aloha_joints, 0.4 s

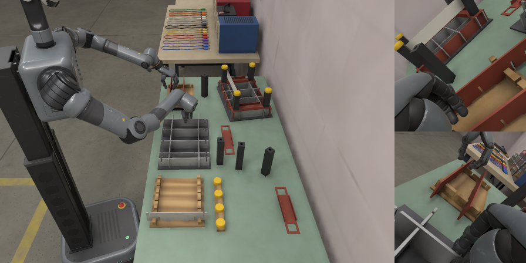R joints 41 11 -46 67 60 -53 -36, 583 80 53, 0 6 -100, 28 96 6, 0, tips 17 38 123, 24 53 126, 6 54 124, -13 52 121. L joints 19 70 -43 94 61 -32 11, 578 381 84, 0 0 -100, -95 32 0, 30, tips 17 -24 124, 26 -70 125, 6 -70 125, -15 -70 121. Torso joints 785. Base. Camera 239 -1153 1044, 24 73 -64, 95 -32 -1
[0.331, 1.214, -0.757, 1.646, 1.069, -0.553, 0.187, 0.31, 0.017, -0.024, 0.124, 0.026, -0.070, 0.125, 0.006, -0.070, 0.125, -0.015, -0.070, 0.121, 0.708, 0.190, -0.808, 1.166, 1.049, -0.927, -0.621, 0.00, 0.017, 0.038, 0.123, 0.024, 0.053, 0.126, 0.006, 0.054, 0.124, -0.013, 0.052, 0.121, 0.785, 0.000, 0.000, 0.000]

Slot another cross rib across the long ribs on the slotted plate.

[0.332, 1.213, -0.757, 1.646, 1.069, -0.554, 0.187, 0.31, 0.017, -0.023, 0.124, 0.026, -0.071, 0.125, 0.006, -0.070, 0.125, -0.015, -0.070, 0.120, 0.711, 0.189, -0.807, 1.160, 1.052, -0.928, -0.624, 0.03, 0.017, 0.035, 0.124, 0.024, 0.055, 0.126, 0.006, 0.056, 0.124, -0.013, 0.055, 0.121, 0.785, 0.000, 0.000, 0.000]
